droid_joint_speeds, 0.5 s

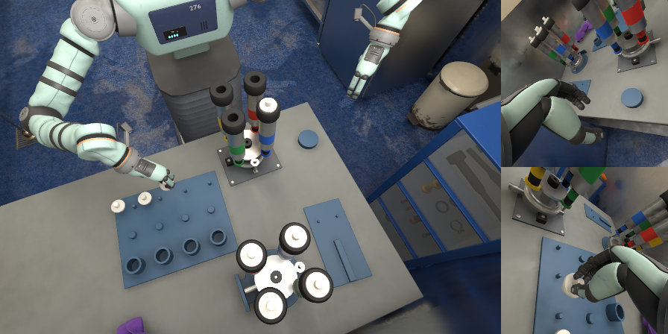R joints 51 58 -22 109 101 -90 24, 534 -196 894, 0 0 -100, 64 77 0, 6, tips 13 29 105, 21 47 105, 5 48 106. L joints 70 103 -49 104 140 -69 -7, 502 357 1003, 0 0 -100, -71 71 0, 43, tips 13 -11 104, 20 -67 105, 5 -67 105. Torso joints 169. Base. Camera 878 -62 1578, -40 13 -91, 35 94 -2

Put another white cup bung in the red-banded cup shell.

[0.66, 0.11, -0.17, 0.01, 0.46, -0.30, 0.48, 1.00, 0.001, 0.002, 0.001, -0.002, -0.002, 0.001, -0.001, -0.002, -0.001, 0.00, 0.00, 0.00, 0.00, 0.00, 0.00, 0.00, 0.46, 0.000, 0.000, 0.000, 0.000, 0.000, 0.000, 0.000, 0.000, 0.000, 0.000, 0.000, 0.000, 0.000]
